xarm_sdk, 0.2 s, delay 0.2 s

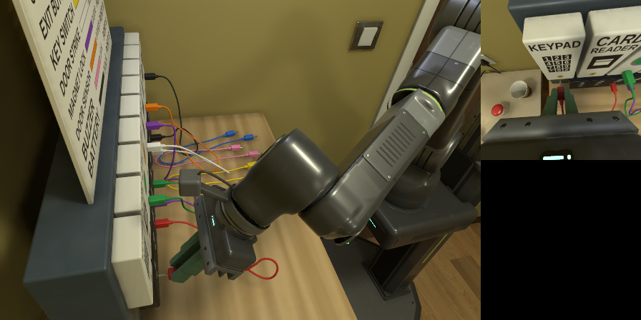R 727 234 199, 61 -4 -79, -7 -100 0, 13. Camera 746 486 643, -26 -69 -68, -96 29 7
arm.set_servo_cartesian([727.1, 234.2, 198.7, -179.9, -37.4, -4.0])
arm.set_gripper_position(98)

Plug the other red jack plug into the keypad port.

arm.set_servo_cartesian([737.6, 232.4, 197.9, -179.9, -37.4, -4.0])
arm.set_gripper_position(0)
